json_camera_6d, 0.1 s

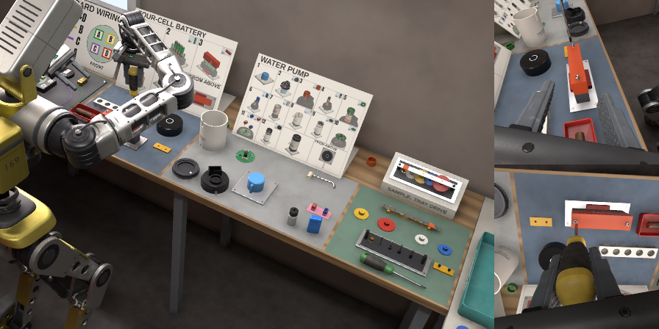R -358 -264 1928, -11 74 67, -97 -21 8, 29. L -559 -279 2042, 74 67 1, -63 71 -32, 50. Base. Camera 1381, 11 -74 -67
{"right": {"position": [-0.358, -0.264, 1.928], "rotation": [-0.202, 0.643, -0.739, -0.974, -0.214, 0.080], "gripper": 0.029}, "left": {"position": [-0.559, -0.279, 2.042], "rotation": [0.226, -0.233, -0.946, -0.628, 0.708, -0.325], "gripper": 0.050}, "base": [0.000, 0.000, 0.000]}

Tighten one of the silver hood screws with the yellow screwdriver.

{"right": {"position": [-0.358, -0.261, 1.928], "rotation": [-0.107, 0.660, -0.743, -0.988, -0.151, 0.008], "gripper": 0.000}, "left": {"position": [-0.559, -0.279, 2.042], "rotation": [0.227, -0.234, -0.946, -0.628, 0.707, -0.325], "gripper": 0.050}, "base": [0.000, 0.000, 0.000]}
